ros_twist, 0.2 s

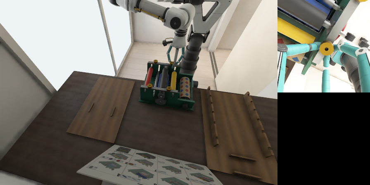R 380 -168 122, 1 0 -100, -100 1 -1, 6, tips 0 -10 197, 3 9 198, -4 9 198. Base. Camera 1041 -221 644, -61 -17 -77, -22 97 -4

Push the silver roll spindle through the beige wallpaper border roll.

twist: {linear: {x: 0.005, y: 0.000, z: 0.008}, angular: {x: 0.00, y: 0.00, z: 0.00}}
gripper: {position: 0.073}
thumb: {thumb_x: 0.000, thumb_y: 0.000, thumb_z: 0.000}
index: {index_x: 0.000, index_y: 0.000, index_z: 0.000}
middle: {middle_x: 0.000, middle_y: 0.000, middle_z: 0.000}
cmd_vel: {linear: {x: 0.000, y: 0.000}, angular: {z: 0.00}}
